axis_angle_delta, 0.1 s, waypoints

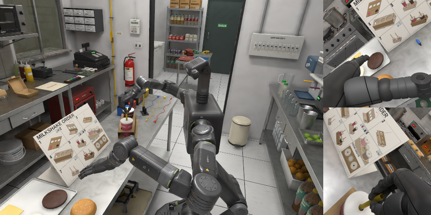R 445 -239 1071, 5 2 -100, 94 33 5, 0, tips 16 41 123, 25 55 126, 6 47 123, -10 43 56, -22 42 51. L 436 377 1051, 0 0 -100, -97 26 0, 96, tips 115 7 57, 26 -141 100, 5 -153 102, -17 -145 98, -38 -123 84. Base. Camera 221 1055 1709, 0 -91 -42, -100 -1 4

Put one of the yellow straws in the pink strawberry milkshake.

right position: -0.1 -0.1 -1.2; rotation: -0.58 0.82 -0.02 0.5; thumb: 0.1 1.1 -0.4; index: -0.3 -1.0 -0.3; middle: 0.0 -0.3 -0.1; ring: 0.0 0.0 0.0; little: 0.1 0.0 0.0
left position: 0.1 -0.1 0.0; rotation: -0.07 -0.96 -0.26 0.2; thumb: 0.0 0.1 0.0; index: 0.0 -0.1 -0.1; middle: 0.0 0.0 0.0; ring: 0.0 0.0 0.0; little: 0.0 -0.1 0.0
base: 0.0 0.0 0.0
